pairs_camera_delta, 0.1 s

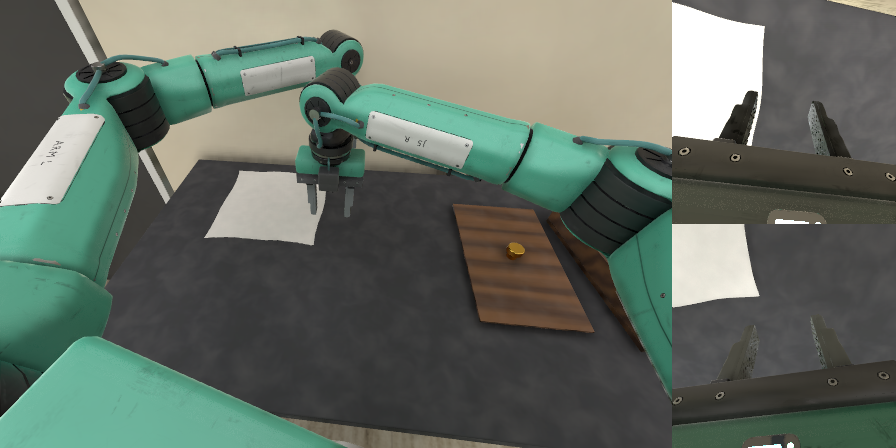R -10 -31 579, -2 69 72, 100 7 -5, 53. L 6 -172 717, 0 69 73, 99 7 -7, 52. Base. Head 20 46. Camera 518, 0 -69 -72

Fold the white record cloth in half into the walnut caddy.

R: position x=-1 y=+0 z=+0 | L: position x=-1 y=+0 z=+0 | base forward=-14 left=+53 turn_left=+0.1
